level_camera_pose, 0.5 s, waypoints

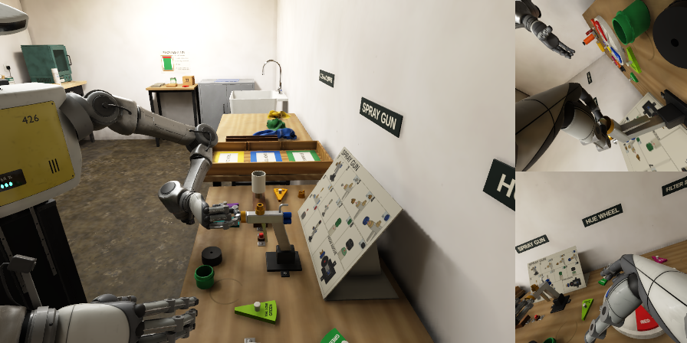R -167 395 362, 34 53 77, 94 -14 -32, 104, tips 9 -10 133, 25 112 135, 7 113 135, -11 113 131. L -51 433 688, 100 0 3, -3 8 100, 3, tips 18 -37 121, 19 -64 122, 7 -49 68, -11 -47 60. Base. Camera 596, 0 40 92, 100 1 0
R458599340534553577594486468104t500500500i500500500m500500500r500500500 L487608422600500503497508600003t500500500i500500500m500500500r500500500 B500500500

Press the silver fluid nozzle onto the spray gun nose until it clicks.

R458599340534553577594487468104 L491608422600500504496508600000t503473489i505524487
